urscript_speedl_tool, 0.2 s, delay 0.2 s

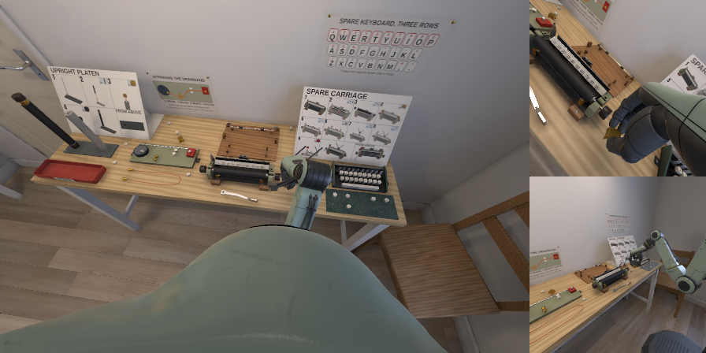R 88 655 399, 0 100 0, -13 0 99, 16, tips 20 38 148, 30 73 150, 9 73 149, -13 51 68. Base. Camera 758, 0 84 54, 100 0 0

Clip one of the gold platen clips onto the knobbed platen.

speedl(in_tool([0.121, 0.113, 0.021, 0.01, 0.00, 0.55]), a=5)
rq_move(252)
set_thumb([0.000, 0.000, 0.000])
set_index([0.000, 0.000, 0.000])
set_middle([0.000, 0.000, 0.000])
set_ring([0.000, 0.000, 0.000])
set_base([0.000, 0.000, 0.00])
